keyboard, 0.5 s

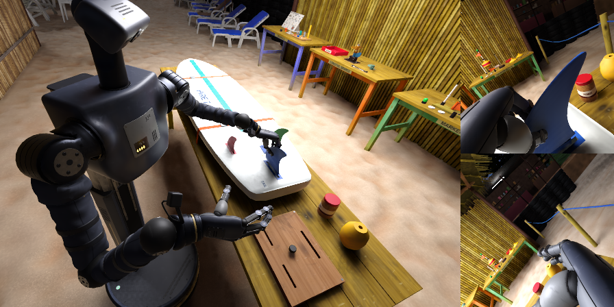R 82 442 355, 53 10 84, 85 1 -53, 96, tips 15 -12 123, 21 106 124, 4 106 125, -13 107 122, -28 104 102. L 269 666 827, 36 91 -20, -93 34 -15, 2, tips 16 -38 124, 21 -56 126, 4 -54 125, -13 -50 121, -27 -51 109. Base. Camera 895, 6 64 77, 100 -9 0

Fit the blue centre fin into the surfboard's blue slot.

L> d1 f4 s13 j1 x2 index 0 1 0
